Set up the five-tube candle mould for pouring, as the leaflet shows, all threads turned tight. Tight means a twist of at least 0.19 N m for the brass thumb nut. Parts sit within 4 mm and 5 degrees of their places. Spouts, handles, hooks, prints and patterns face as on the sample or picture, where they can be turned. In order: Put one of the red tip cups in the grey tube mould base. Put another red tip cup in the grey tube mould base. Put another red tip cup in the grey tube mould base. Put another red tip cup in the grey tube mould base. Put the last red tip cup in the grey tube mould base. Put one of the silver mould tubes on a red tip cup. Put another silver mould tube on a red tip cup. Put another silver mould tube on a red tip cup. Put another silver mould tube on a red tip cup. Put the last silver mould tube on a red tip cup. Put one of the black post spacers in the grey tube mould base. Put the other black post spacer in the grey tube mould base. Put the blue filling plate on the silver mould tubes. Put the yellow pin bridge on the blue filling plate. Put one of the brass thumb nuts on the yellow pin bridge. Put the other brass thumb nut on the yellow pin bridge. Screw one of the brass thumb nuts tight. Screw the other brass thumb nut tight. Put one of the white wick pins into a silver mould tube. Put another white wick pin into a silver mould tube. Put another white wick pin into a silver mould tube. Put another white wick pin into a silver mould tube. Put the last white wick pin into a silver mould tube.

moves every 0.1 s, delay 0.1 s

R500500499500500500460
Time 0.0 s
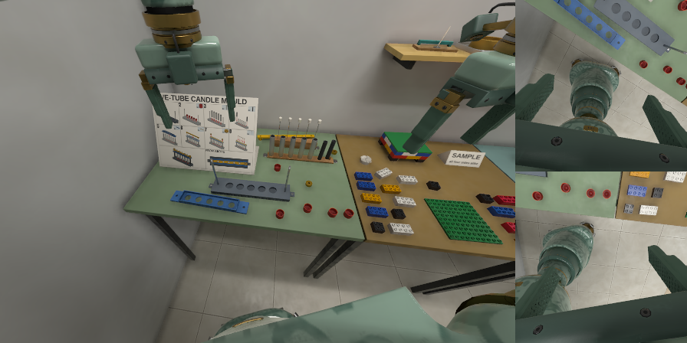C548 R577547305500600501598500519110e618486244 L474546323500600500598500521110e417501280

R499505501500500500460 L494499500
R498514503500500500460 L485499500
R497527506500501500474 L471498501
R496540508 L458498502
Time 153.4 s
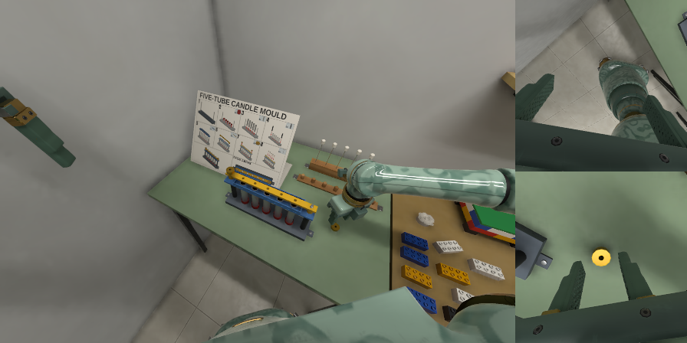C548 R567633313500600501596500529042e626554279 L415546292500600500598500521110e372509236

R500500500
hold
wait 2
R500505498 L506504504500500500460
R499511496499499500500 L513509510500500500460
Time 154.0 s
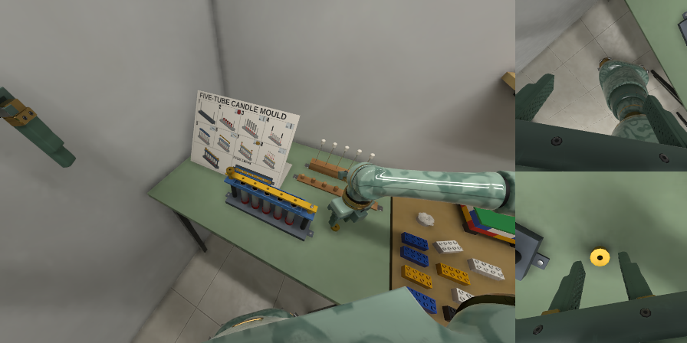C548 R568634313500600501596500528042e626554279 L415546292500600500598500521110e372509237

R499516497 L522517518500499500460
R500518498500500500500 L529522524
R500515499 L533526527501499500500
R500510499500500500474 L535528528501499499462
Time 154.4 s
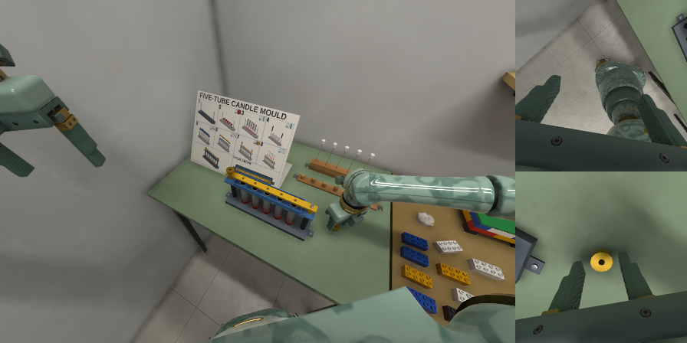C548 R567640312500600500596500529042e625557279 L423553298499600499598501522080e376509246

R500505499 L536528529501498499500
R500500499 L537528529
R500492499 L537528529
R500481500 L536528529501499500500
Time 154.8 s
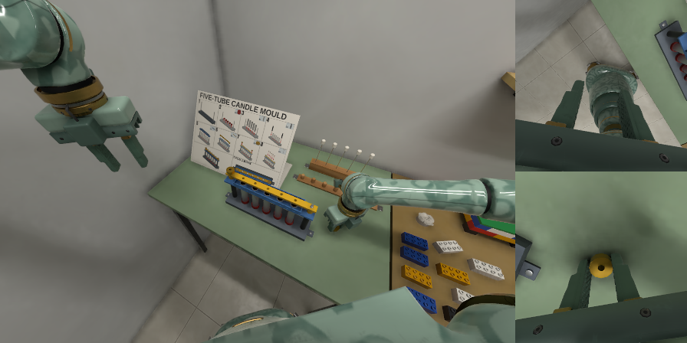C548 R567643311500600500596500529026e625558280 L439565311499600499597501524042e385511263

R499465500 L536528529501498500500
R497454500 L536528529501498499500
R493448501 L536528529501498499500
R487446501 L536528529
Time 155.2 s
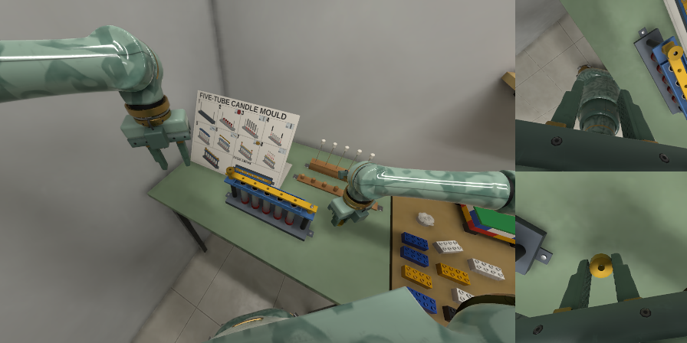C548 R566627311500600500596500529026e627551278 L456578325500600499597501526042e403519281

R480448501 L536527529501499500500
R473451501500500500500 L534525528501499500500
R465457501 L530522525
R460464501 L525517520501499499500
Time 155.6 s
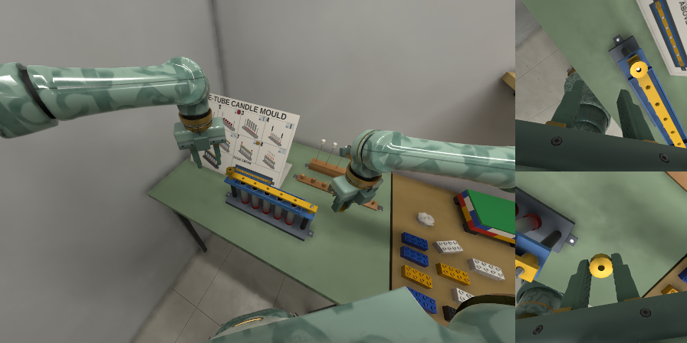C548 R557605312500600500596500529026e622547286 L471589337499600499596501527042e420527290

R459475501 L518512514
R463485501 L511507509501499500500
R473494500 L505503505
R482498500
